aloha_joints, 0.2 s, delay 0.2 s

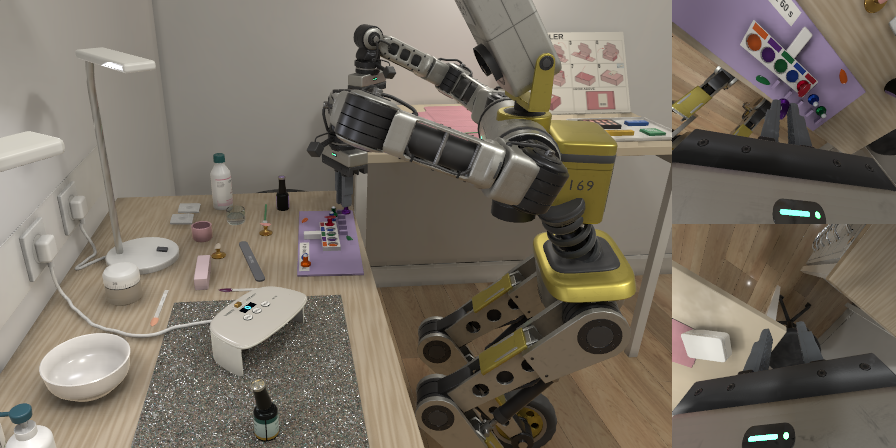R joints 100 72 -73 102 -80 115 -117, 386 -376 918, 0 0 -100, 50 87 0, 35. L joints 112 15 -103 98 110 -80 -61, 395 1 832, 0 0 -100, 64 -77 0, 12. Torso joints 222. Base. Camera 240 1172 1314, 13 -90 -42, -99 -15 0
[1.953, 0.256, -1.795, 1.711, 1.922, -1.404, -1.062, 0.11, 1.749, 1.259, -1.273, 1.783, -1.405, 2.010, -2.046, 0.32, 0.222, 0.000, 0.000, 0.000]

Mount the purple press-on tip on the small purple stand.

[1.903, 0.420, -1.797, 1.756, 1.856, -1.433, -1.575, 0.09, 1.746, 1.262, -1.275, 1.785, -1.407, 2.005, -2.048, 0.32, 0.223, 0.000, 0.000, 0.000]
